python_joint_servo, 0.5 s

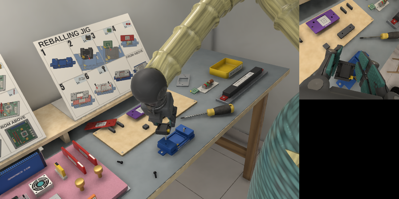R joints 122 19 70 128 94 96 153, 548 -20 91, 35 -45 -82, -79 -62 0, 43. Torso joints 464. Camera 32 380 570, 70 -48 -53, -60 -79 -9
arm.servo_j([2.134, 0.332, 1.214, 2.235, 1.642, 1.681, 2.678])
arm.gripper.move(0.043)
torso.move(0.464)

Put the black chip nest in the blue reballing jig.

arm.servo_j([2.237, 0.292, 1.081, 2.215, 1.863, 1.613, 2.941])
arm.gripper.move(0.033)
torso.move(0.465)
